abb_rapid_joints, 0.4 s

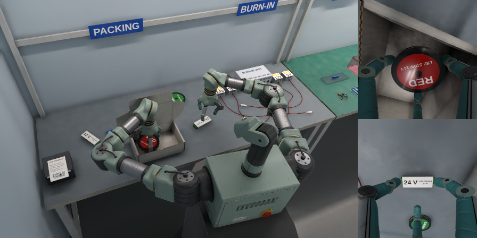R joints 93 15 -89 78 -125 112 124, 561 -49 899, 0 0 -100, 14 99 0, 77, tips 0 -47 147, 40 23 146, -40 23 146. L joints 71 50 -67 107 -144 126 69, 476 275 845, 0 0 -100, 51 86 0, 104, tips 0 62 147, 51 -28 147, -52 -29 147. Torso joints 287. Base. Camera -418 410 2006, 64 -20 -74, -24 -97 5
T_ROB_R: MoveAbsJ [92.5,15.2,-89.1,77.6,-124.7,111.9,124.1], vmax, fine, tool0;
T_ROB_R: g_MoveTo 77.1;
T_ROB_R: Set_thumb [0.0,-46.6,146.8];
T_ROB_R: Set_index [40.3,23.3,146.2];
T_ROB_R: Set_middle [-40.3,23.3,146.3];
T_ROB_L: MoveAbsJ [70.6,49.7,-67.3,107.2,-144.4,125.8,68.7], vmax, fine, tool0;
T_ROB_L: g_MoveTo 103.7;
T_ROB_L: Set_thumb [0.0,62.1,147.1];
T_ROB_L: Set_index [51.4,-28.0,146.8];
T_ROB_L: Set_middle [-51.6,-28.5,146.7];
Set_torso [286.8];
Set_base [0.0,0.0,0.0];

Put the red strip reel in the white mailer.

T_ROB_R: g_MoveTo 77.2;
T_ROB_R: Set_thumb [0.0,-46.3,146.9];
T_ROB_R: Set_index [40.6,23.6,146.3];
T_ROB_R: Set_middle [-40.5,23.6,146.3];
T_ROB_L: MoveAbsJ [67.3,49.6,-67.1,106.7,-145.4,122.8,69.7], vmax, fine, tool0;
T_ROB_L: g_MoveTo 90.9;
T_ROB_L: Set_thumb [0.0,63.3,147.1];
T_ROB_L: Set_index [52.5,-27.9,146.8];
T_ROB_L: Set_middle [-52.7,-28.5,146.7];
Set_base [-0.1,0.1,0.0];
